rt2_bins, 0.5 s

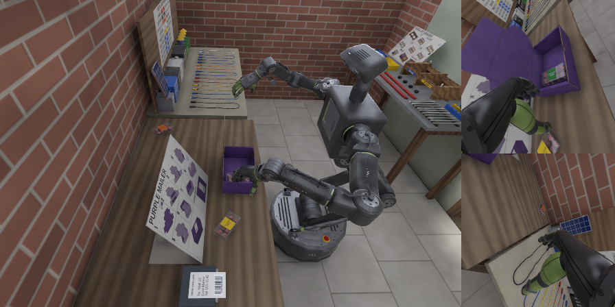R 500 -346 172, 22 -33 -92, 87 50 3, 96, tips 15 -12 123, 21 105 124, 4 107 125, -13 107 122, -28 104 102. L 492 325 119, 22 11 -97, -49 87 -1, 69, tips 15 -5 125, 21 -88 125, 4 -88 125, -13 -89 122, -27 -89 109. Base. Camera 561 972 905, 0 -73 -68, -100 -4 4

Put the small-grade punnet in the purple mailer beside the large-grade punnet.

0 128 111 129 129 131 114 0 128 128 128 128 128 128 128 128 128 128 128 128 128 128 128 155 193 123 123 138 197 72 128 128 128 128 128 128 128 128 128 128 128 128 128 128 128 128 128 128
